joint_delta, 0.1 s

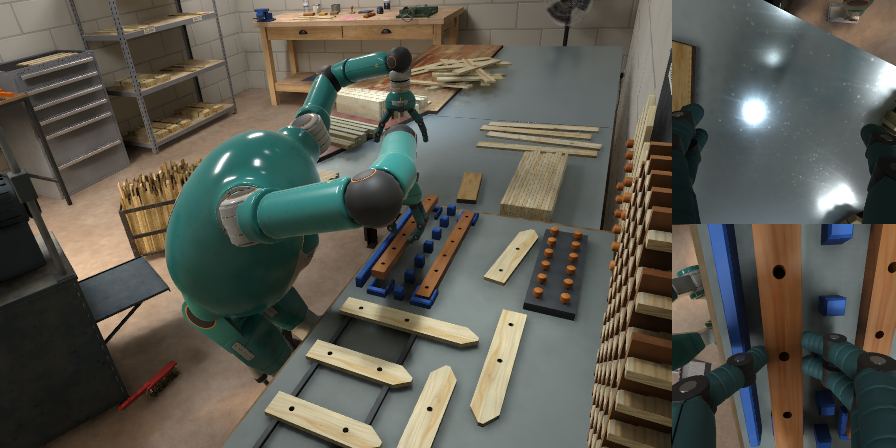R joints 134 57 -81 122 109 -83 109, 388 -47 75, 1 2 -100, 97 -26 1, 24, tips 0 -21 144, 12 20 146, -12 20 146. L joints 133 122 -79 125 -65 104 -141, 336 407 145, 0 0 -100, -100 -8 0, 126, tips 0 75 145, 12 -74 147, -12 -74 147. Torso joints 351. Base. Camera 498 -1038 691, -23 83 -50, 97 21 -9

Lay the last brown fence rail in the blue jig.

R490500482513479524511485t500521491i500483493m500484495 L499500499501499498500500 T501
